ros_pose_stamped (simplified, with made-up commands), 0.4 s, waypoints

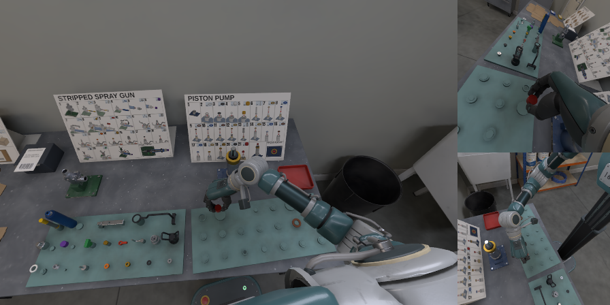R 372 -50 86, -21 7 -98, 36 93 -1, 17, tips 15 31 124, 24 62 125, 5 64 125, -10 43 56, -22 42 50. Base. Head -15 55. Camera 122 -22 783, 55 -15 -82, -26 -97 0
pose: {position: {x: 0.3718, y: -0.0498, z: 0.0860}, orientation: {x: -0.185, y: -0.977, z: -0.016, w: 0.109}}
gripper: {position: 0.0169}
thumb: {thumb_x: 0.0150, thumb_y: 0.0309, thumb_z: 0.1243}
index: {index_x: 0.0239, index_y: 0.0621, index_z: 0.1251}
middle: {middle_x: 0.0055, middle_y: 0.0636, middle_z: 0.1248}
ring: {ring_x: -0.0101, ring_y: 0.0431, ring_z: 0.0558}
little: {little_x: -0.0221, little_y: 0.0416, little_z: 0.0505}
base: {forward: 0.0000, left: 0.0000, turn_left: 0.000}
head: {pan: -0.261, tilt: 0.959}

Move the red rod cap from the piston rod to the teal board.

pose: {position: {x: 0.3712, y: -0.0499, z: 0.0423}, orientation: {x: -0.185, y: -0.977, z: -0.016, w: 0.107}}
gripper: {position: 0.0020}
thumb: {thumb_x: 0.0159, thumb_y: 0.0442, thumb_z: 0.1202}
index: {index_x: 0.0222, index_y: 0.0559, index_z: 0.1224}
middle: {middle_x: 0.0055, middle_y: 0.0567, middle_z: 0.1219}
ring: {ring_x: -0.0107, ring_y: 0.0425, ring_z: 0.0557}
little: {little_x: -0.0217, little_y: 0.0416, little_z: 0.0508}
base: {forward: 0.0000, left: -0.0001, turn_left: 0.000}
head: {pan: -0.260, tilt: 0.959}
